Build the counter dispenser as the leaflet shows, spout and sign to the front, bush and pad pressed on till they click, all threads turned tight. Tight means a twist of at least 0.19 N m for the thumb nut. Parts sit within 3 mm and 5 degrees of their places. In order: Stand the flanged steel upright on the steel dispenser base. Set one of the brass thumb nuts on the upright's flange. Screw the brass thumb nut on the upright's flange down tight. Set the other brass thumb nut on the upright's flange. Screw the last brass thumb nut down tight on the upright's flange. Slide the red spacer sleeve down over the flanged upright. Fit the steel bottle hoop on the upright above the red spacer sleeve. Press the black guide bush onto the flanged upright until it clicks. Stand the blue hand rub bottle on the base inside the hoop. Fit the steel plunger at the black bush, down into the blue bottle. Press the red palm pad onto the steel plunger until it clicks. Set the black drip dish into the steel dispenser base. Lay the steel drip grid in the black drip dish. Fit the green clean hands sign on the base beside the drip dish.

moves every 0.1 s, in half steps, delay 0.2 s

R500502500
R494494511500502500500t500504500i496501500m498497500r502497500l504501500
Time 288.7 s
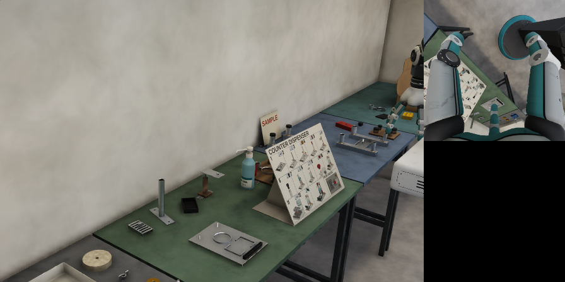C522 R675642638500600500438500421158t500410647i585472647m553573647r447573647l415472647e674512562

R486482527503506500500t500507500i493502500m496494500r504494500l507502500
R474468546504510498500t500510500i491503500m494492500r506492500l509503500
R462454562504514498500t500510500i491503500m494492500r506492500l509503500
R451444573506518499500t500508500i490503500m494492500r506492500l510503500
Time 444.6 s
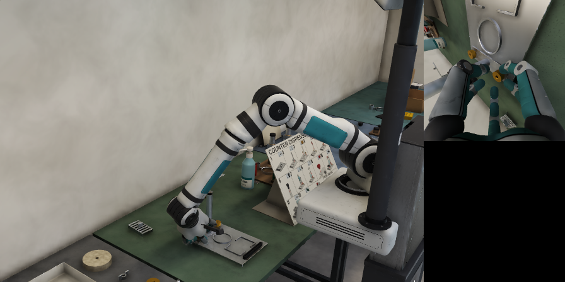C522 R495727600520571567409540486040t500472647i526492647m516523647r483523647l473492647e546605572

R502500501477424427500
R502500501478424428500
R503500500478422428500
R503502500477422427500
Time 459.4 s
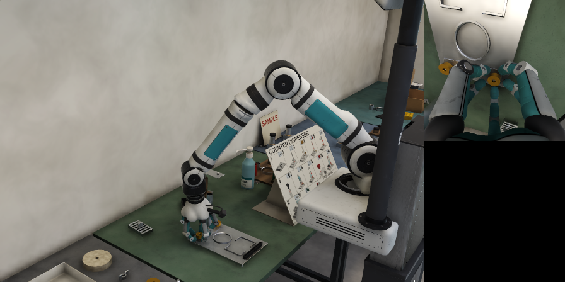C522 R495731601511598514402512487039t500473646i525492646m515522646r483523646l475492647e553591591

Rr501498500
hold
R503500500497480497500t500503500i497501500m498497500r502498500l503501500
R503500500494442492500t500505500i496501500m498496500r503496500l505501500
R502500501494434492500t500505500i496501500m497496500
R502502501495462496500t500505500i495502500m497496500r503496500l505501500
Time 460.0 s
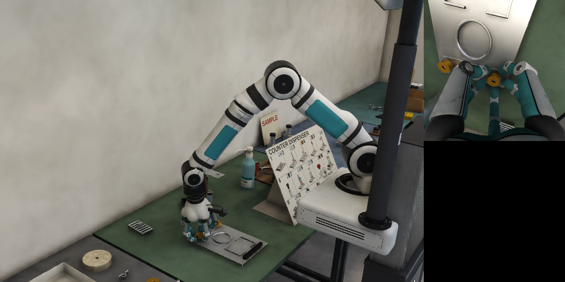C522 R496731601511599513404514476035t500475647i524492646m515521647r485521647l476492647e553591591

Rt500505500i496502500m497496500r503496500l505502500
R502500501500500500500t500505500i495502500m497496500r503496500l505502500
Rt500500499i495501500m497496500r503496500l500500499
Rt500499499i495501500m500499500r500499500
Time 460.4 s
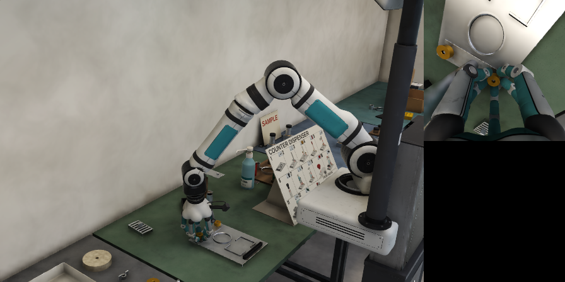C522 R495731601510599513413515453024t500481647i519494647m512516647r488517647l481493647e553591591

Rt500502499i499500499m499498499r501498499l503501499
Rt500510496i491503494m493491494r507491494l513505494
R504502501502504501500t500516492i483506488m488484488r512484488l521507488
R503500500502510501500t500517491i479507487m486481486r514481486l524507486
R503500500502514501500t500517491m485481485
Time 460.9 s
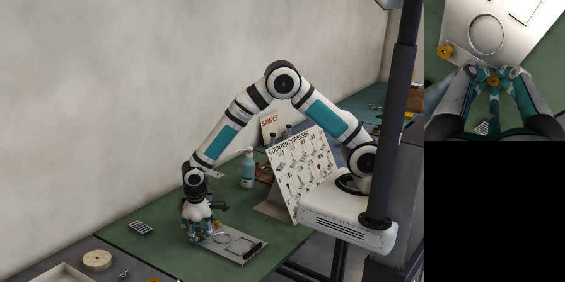C522 R495731601510599513413515453021t500482647i516494646m511515647r489515647l481494647e553591591

R502500501502516501500t500518489i479508486m484479483r515480484l526507484
R502500501503516503500t500518489i478508485r515479484
R502500501503516503500m484481484
R503500500502516501500m483482484l526506483
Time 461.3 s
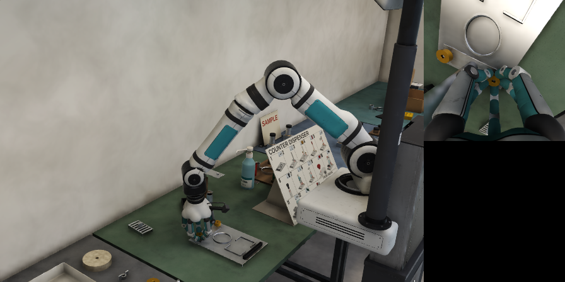C522 R495731601510599513409515461019t500483646i515495646m511513646r489515646l482495647e553591591

R503500500500516503500
R502500501502516504500
R502500501503516503500
R502500501502516501500
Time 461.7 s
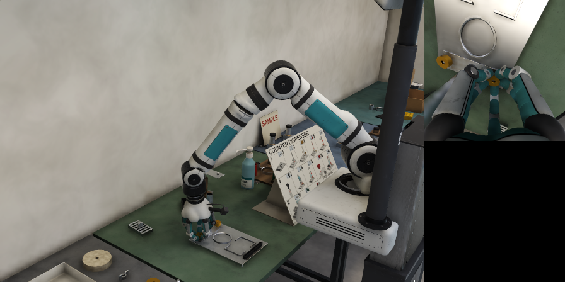C522 R495731601510599513405514473019t500483646i515495645m510513646r489515646l482495647e553591591

R502500501502516501500l527505484
R502500501502514501500
hold
hold
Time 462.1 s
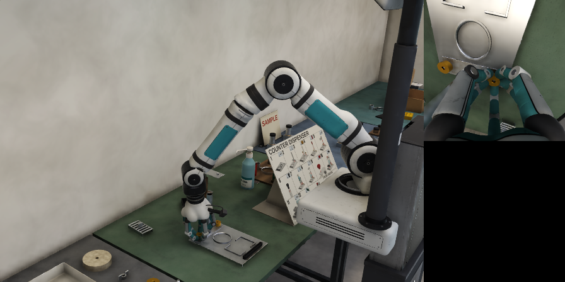C522 R495731601511599513402513484019t500483646i515495645m510513646r489515646l482495647e553591591

Rt500514493i484506490m487486489r512484488l521504488
Rt500505498i494502497m495495497r504494497l508502497
Rt500499500i500499500m501500500r500501500l499500500
hold
Rt500499499i500500499m500500499r500500499
Ri500500499m500500499r500500499l500500499
Rt500498499i502499499m501502499r498502499l498499499
Rt500493500i507498500m504506500r496505500l494497499
Rt500492500i510497500m504507500r496505500l494497499
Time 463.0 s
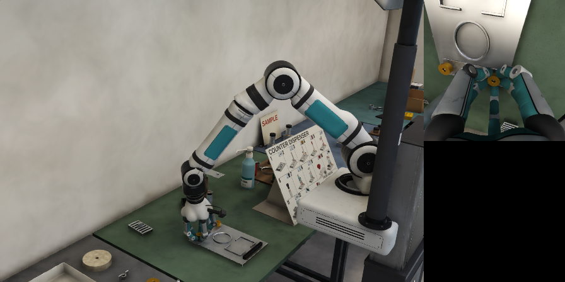C522 R495731601511599513402512487023t500481646i517494646m512515646r488517647l480494647e553591591

R503500500t500495500i507498501r498503500l496498500
Rt500498500i503499501m501502500
hold
Rm500500501
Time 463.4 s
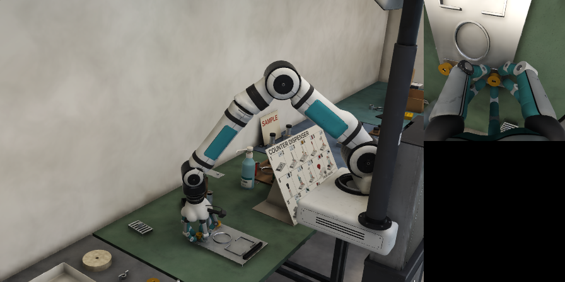C522 R495731601511599513402512488037t500473646i525492645m516521646r484521646l475492646e553591591

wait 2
R502500501495460496500t500502500i498501500m498498500r502498500l503501500
R502500501492426491500t500504500i496501500m496496499r502497500l504502500
R502500501495444493500m496495499r502497500l504502500
Rt500504500i496501500m497496500r502497500l505502500
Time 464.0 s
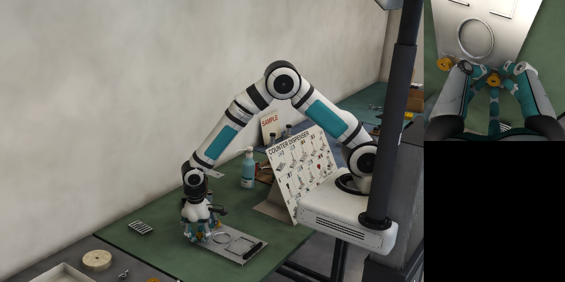C522 R495731601510599513406514469035t500474646i524492646m515521647r485520646l476492647e553591591

R503500500500496500500t500504500i496501500m498496500r503497500l505501500
Rt500504500i496502500m498496500r503497500l505501500
Rt500504500i496502500m497496500r503497500l501500500
Rt500504500i496502500m499500500r503496500
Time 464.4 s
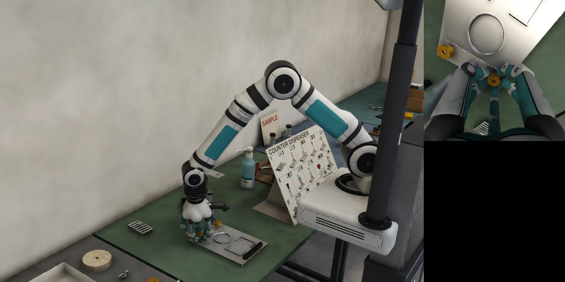C522 R495731601510599514413515453025t500479646i520493646m512516647r488517646l480494647e553591591

Rt500499500i495501500r499500500
R503502500500502500500t500503498i496501498m496495497r503496497l507502497
R502502501500508500500t500510495i487504492m491486492r509487492l516505492
R502500501502514501500t500517491i479507485m486480485r514480485l524508485
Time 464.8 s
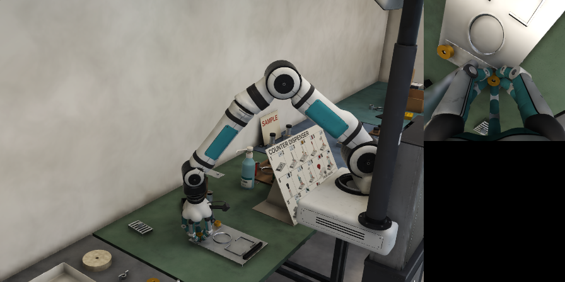C522 R495731601510599514413515453023t500480647i517495647m511515647r488516647l480493647e554591591

R503500503500516503500t500518490i477508484m485479484r515479484l526509483
R504500501500516503500
R503500500503516503500i478507485
R503500500503516503500l524507484
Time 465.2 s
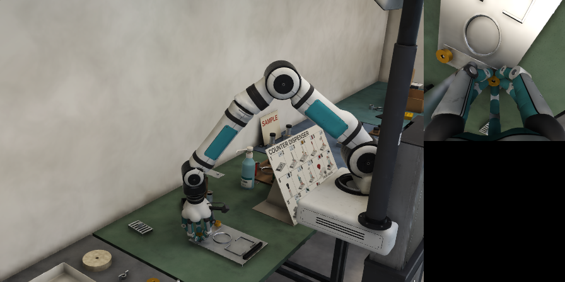C522 R495731601510599513409514462019t500482646i516495646m510513646r491515646l482494646e553591591

R503500500502516501500r512479485
R503500500502516501500
R504500501502516501500
R504500501503516503500
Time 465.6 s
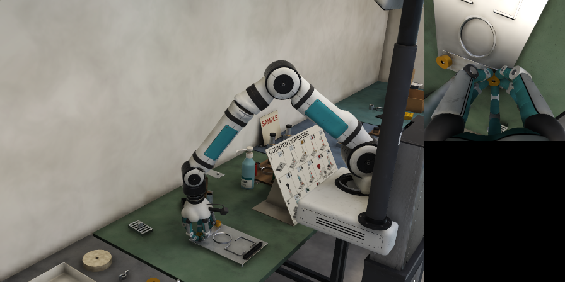C522 R495731601510599513405514473018t500482646i515495646m510513646r491515646l482494646e553591591

R504500501503516503500
R504498501502514501500
R504500501502510501500m484481485r512478485l525508484
hold
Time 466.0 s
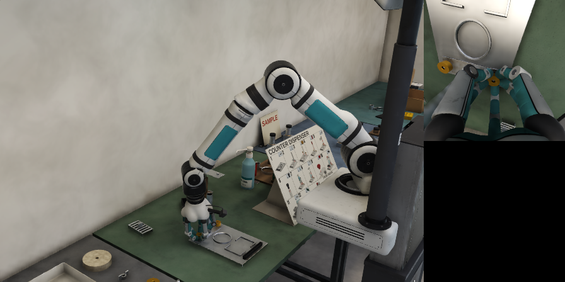C522 R495731601510599514402512484019t500483646i515496645m510513646r491515646l482494646e553591591

hold
R502500501500500500500t500513493i483505490m488485489r509483489l519506489
Rt500504498i494502497m496495497r504494497l507502497
Rt500499500i501500500m501500500r500501500l500500499
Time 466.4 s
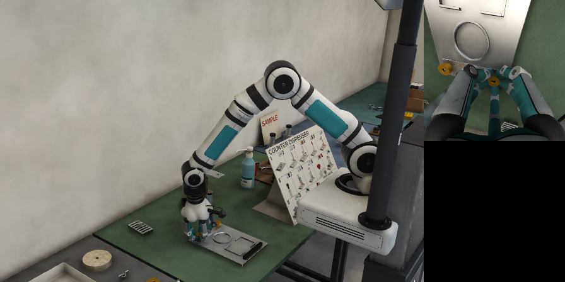C522 R495731601510599513402512488019t500483646i515496645m510513646r490515646l482494647e553591591

R504500501l499500500
Rm500500499r500500499
Rt500499499i500500499m500500499r500500499l500500499
Rt500497499i502499499m501502499r498501499l498499499
R502500501t500493500i508497500m504506500r496504499l494497499
Rt500494501i508497501m505507500r495505500
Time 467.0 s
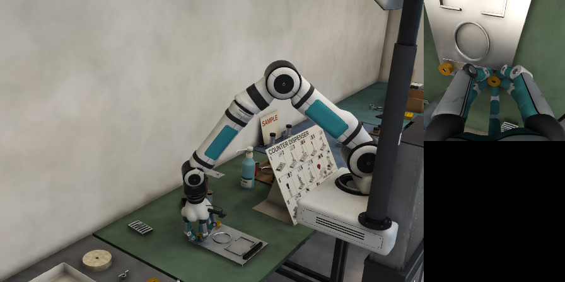C522 R496731601510599514402512488023t500481646i517495646m511515646r489518647l480494647e553591591

Rm504505500r497503500l496499500
Ri502499501m501502501r498501501l499500501
hold
Rt500499500
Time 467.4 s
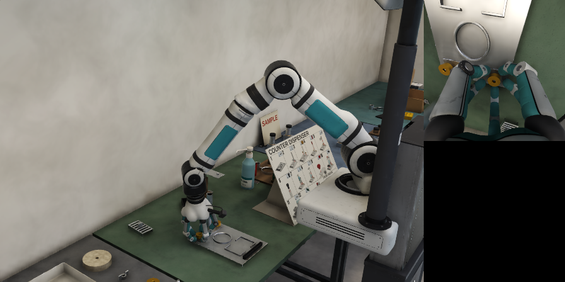C522 R496731601510599514402512488036t500475646i525493646m516521646r485522646l475492646e553591591

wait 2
R503500500497460495500t500503500i497501500m498496500r502497500l504501500
R503500500492426491500t500504500i495501500m497495500r503496500l506502500
R502500501494444492500t500504501i495501500m496495500r503496500
R502500501497480497500t500504501i495501500m496495500r503496500l506502500
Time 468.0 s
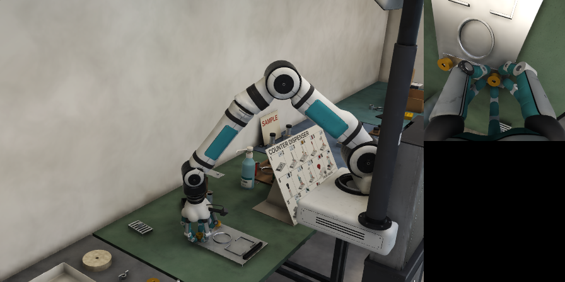C522 R496731601510598514406514469034t500475646i524493647m515520647r485520647l476492647e553591591

R502502501500496500500t500505500i495502500m496495500r503496500l506502500
Rt500506500i495502500m496495500r503496500l502500500
Rt500506500i495502500m499498499r501499500l501500499
Rt500502499i498501499m497496498r502498499l505502498
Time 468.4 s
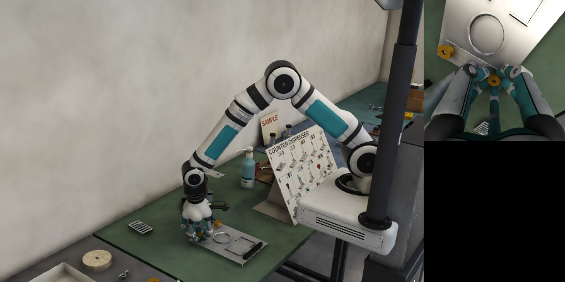C522 R495731601510599514413515453023t500480647i518494647m511515648r488516647l482494648e554591591

R503502500t500509494i489504493m491488492r508489493l515505492
R503502500500502500500t500515490i480506486m485480485r514481486l524508485
R503502500500508500500t500520487i475508482m482475479r517477481l529510480
R502500501502514501500t500519488i476508483r516478482
R503500503503516503500i477508485m482476480
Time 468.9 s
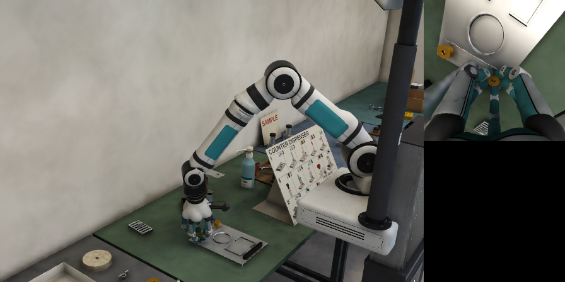C522 R495731601510599514413515453021t500482647i515495646m511515648r489515647l482494647e554591591

R503500500503514503500r515478483l529508481
R503500500502514501500i477509484
R503500500502516501500
R503500500503516503500t500518489m479478480l529506481
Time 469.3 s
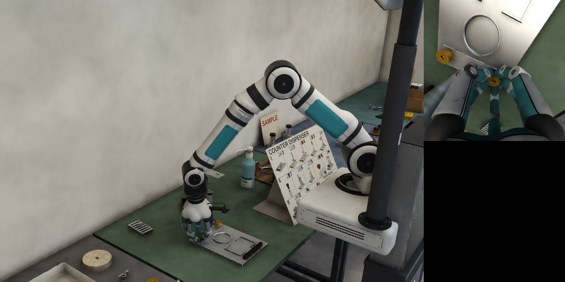C522 R495731601510599513408514463019t500483646i515494646m512513647r490515646l482496647e554591591

R503500500504516501500
R503498500503516500500i478511484m477480480r513477483l529504481
R503500500502516501500
R503500500503518503500i479512484m476481480r512476483l530502481
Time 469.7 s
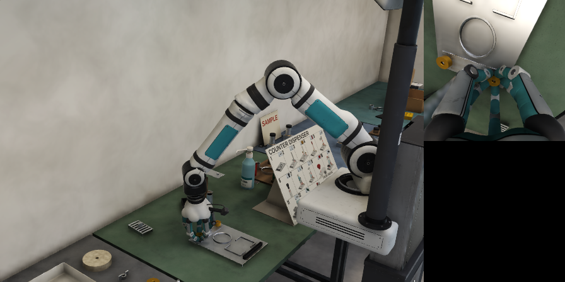C522 R495731601510599513404513474019t500483646i514493646m513512647r491516646l482497647e554591591

R503498500503516503500
R503500500502510501500
Ri479513485m475481480l530501481
hold
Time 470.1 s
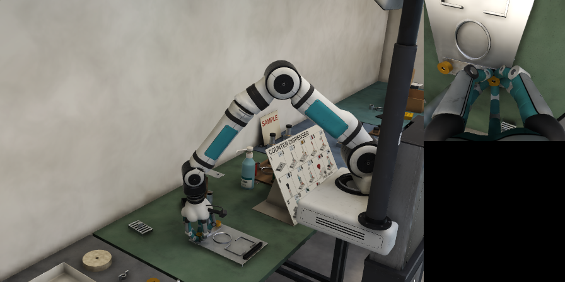C522 R495731601510599513402512485019t500483646i514494646m513512647r491515646l482497647e554591591

Rm474482480
Rt500513493i484509489m482483485r510481488l523503487
Rt500505498i494503497m493495496r504493497l509501496
Rt500499500i500499500m501500500r500501500l500501500
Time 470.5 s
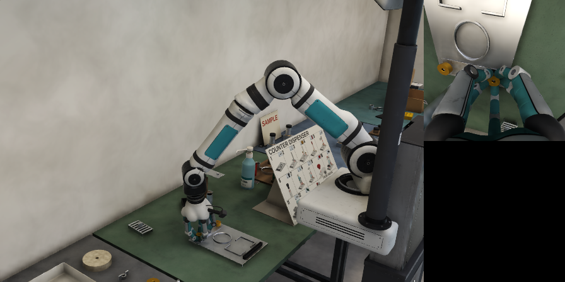C522 R495731601510599513402511486019t500483646i514494646m513512647r490515646l482496647e554591592

Rl499500500
Rt500499499i501500499m501500499r499500499
Rm501501499l500499499
R502500501t500497499i503500499m502503499r498501499l498498499
Rt500493500i507499500m504507500r496504499l494496499
Rt500493501i508499501m503507500r495505500l494495499
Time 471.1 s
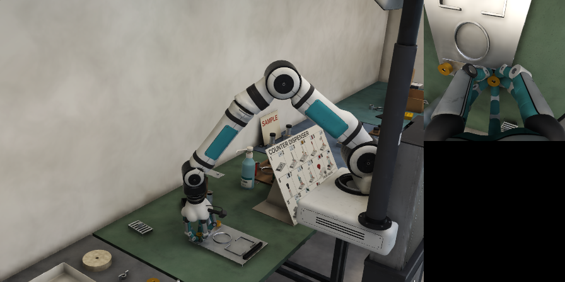C522 R495731601510599513402512487024t500481646i516493646m514513647r489518647l479496648e553591591

Rt500496501m501506500r497503500l496497499
Rl499499500
hold
hold
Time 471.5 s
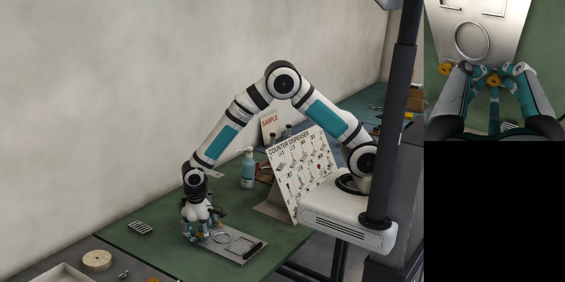C522 R495731601510599513402512487036t500474646i523492646m517520647r485522646l474492646e553591591

R503500500497460495500t500503500i498501500m498497500r501498500l503501500
R503500500493426489500t500505500i496501500m497496500r502497500l505501500
R502500501494444492500t500505500m497496500l505501500
Rt500505500i496501500m497496500r502497500l505501500
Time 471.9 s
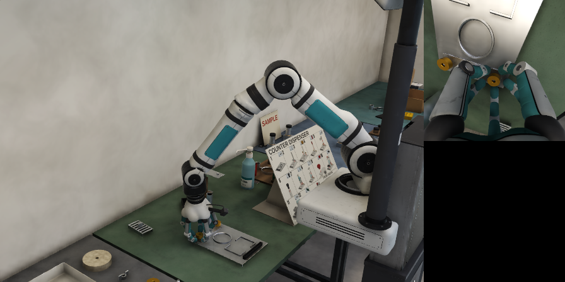C522 R496731601510599514406514468035t500475647i524492646m515520647r485521646l476492647e554591591

Rt500505500i496502500m497496500r502497500l505502500
Rt500505500i496502500m497496500r502497500l505502500
Rt500500499i496502501m496496500r502497501l501500500
Rt500499499i496501500m499500499r502497500l500500499
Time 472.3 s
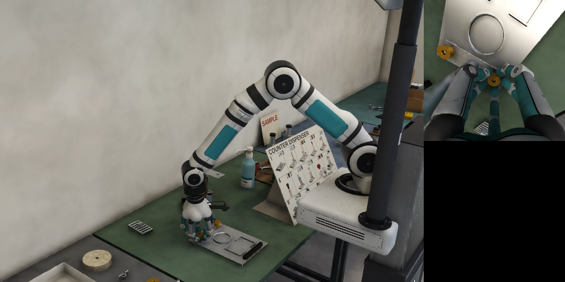C522 R495731601510599513413515453024t500481647i519494646m512516647r488517646l481494647e553591591

Rt500502499i499500499m498498498r500499499l503501498
Rt500510496i490503494m493490494r506492494l514505493
R503502500502506501500t500517492i481506487m487482488r512484488l523508487
R503500500502512501500t500521488i474508482m484477482r516479483l528509481
R503500500502516501500i475508483r514479484
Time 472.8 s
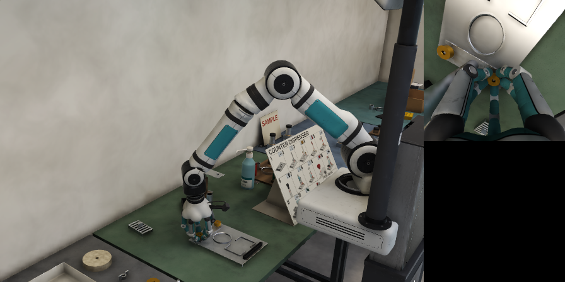C522 R495731601510599513413515453021t500482647i517494646m511514646r489516646l482494647e553591591

R502500501502516504500
R503500500502516504500l527508482
R503500500502516501500
R503500500502518501500
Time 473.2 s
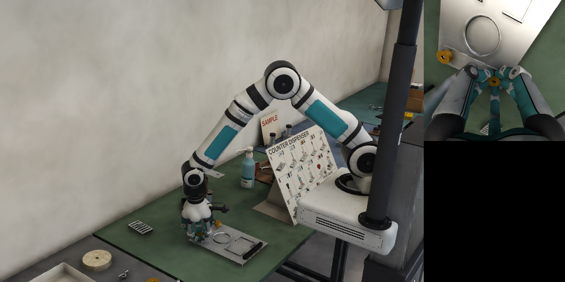C522 R495731601510599513408514463019t500483646i515495645m511513646r491515645l483495646e553591591

R503500500502518501500
R503500500503516503500i477508484m482480483r511477484l528506482
R503500500503516503500
R503500500502516501500
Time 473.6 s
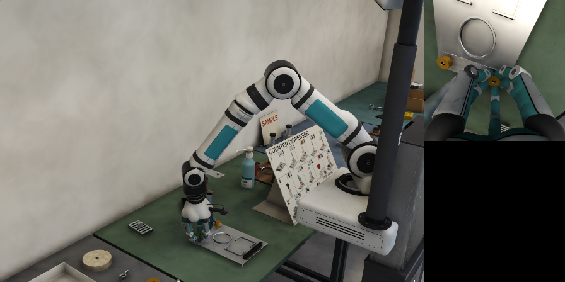C522 R495731601510599513404514475019t500483646i515494645m511512646r492516645l482496646e553591591

R502500501502516501500i478510484r509476484l529504481
hold
Ri478511484m481482483l529503481
hold
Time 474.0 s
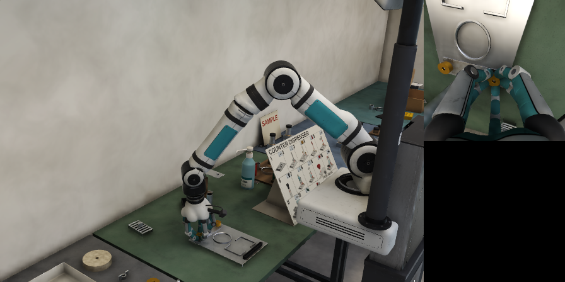C522 R495731601511599513402513486019t500483646i515494645m511512646r492516645l482496646e553591591

hold
Rt500510495i488505493m490490493r505487493l515503492
Rt500499500i500499500m501499500r501500500l500501500
Rm501500500r501501500l499501500
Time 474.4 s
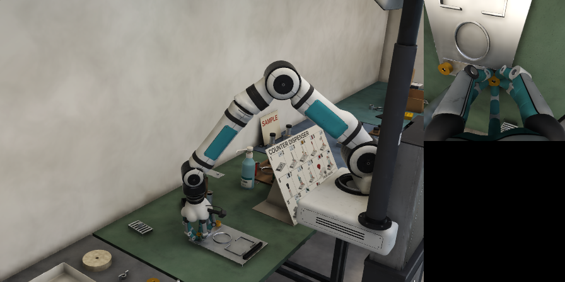C522 R495731601511599513402512487019t500483646i515495645m510513646r490515645l483494647e553591591

Ri500499500r501501500
Rt500500499i500500499m500500499r500500499l500500499
Rt500499499i500500499m501500499r500501499l499500499
Rt500495499i504498499m503503499r497504499l496499499
R503500500t500492500i508497500m505507500r494506500l493498500
Rt500494501i508498501l495498500
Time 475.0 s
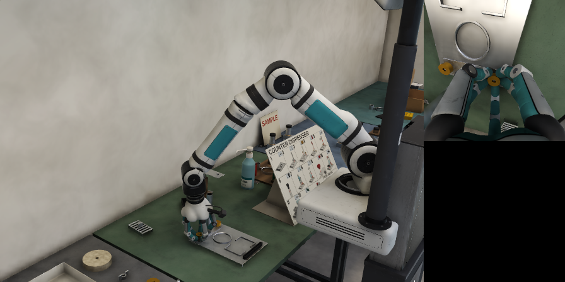C522 R495731601511598514402513487024t500480646i518494645m512515646r489518646l480494647e553591591

Ri505499501m502504501r497502501
R502500501i502500501r499499501
Rm499501500
hold
Rm499500500
hold
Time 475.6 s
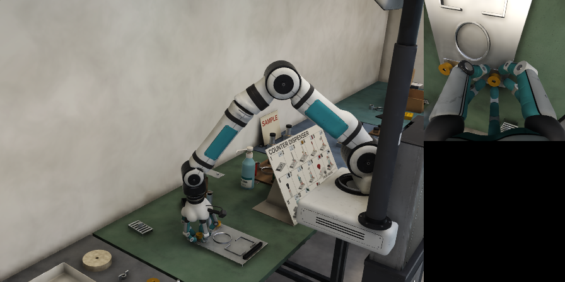C522 R496731601511598514402513487038t500473647i525492646m516521646r484522647l474492646e553591591

R502500501497480497500t500504500i497501500m498498500r502498500l503500500
R502500501494440492500t500506500i496502500m497496500r503496500l504501500
R503500500494434492500t500506500i496502500r503496500l504501500
R503500500495464496500t500506500i495502500m497496500r503496500l505501500
Rt500506500i495501500m497496500r503496500l505501500
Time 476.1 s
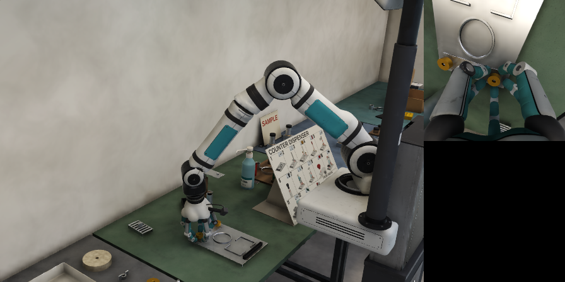C522 R495731601511599514406515468033t500477647i523492647m514520646r485520647l476492646e553591591

Rt500506500i495501500m497496500r503496500l505501500
Rt500501499i495501500m497496500r501500500l502501500
Ri495502500m500499500r500500499l500500499
Ri495502500l500500499
